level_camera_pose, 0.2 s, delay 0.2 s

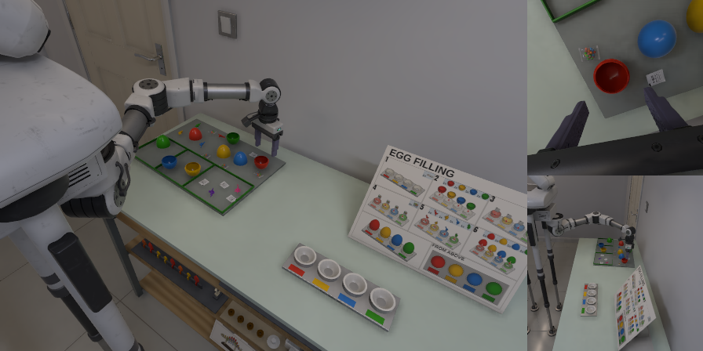R 40 670 940, 0 100 0, -69 0 72, 75. Base. Camera 761, 3 65 76, 100 -5 0
R510668485500600500431500572075 B500500500

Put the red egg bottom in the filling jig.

R506668481
